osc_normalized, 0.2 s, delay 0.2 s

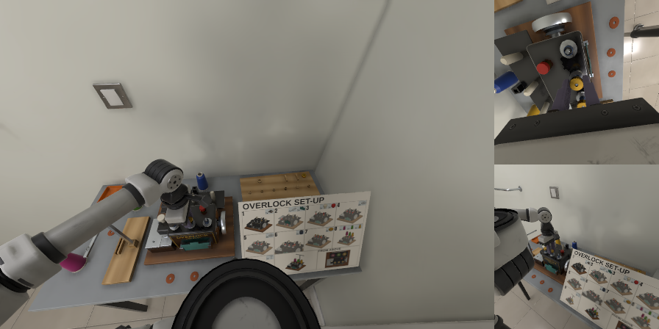R 511 187 184, 0 -1 -100, -100 -7 0, 24. Base. Camera 250 -1 715, 69 -1 -72, -1 -100 0

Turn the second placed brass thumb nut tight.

[0.000, 0.000, 0.000, -0.001, -0.014, -0.668, 1.00, 0.000, 0.000, 0.000]
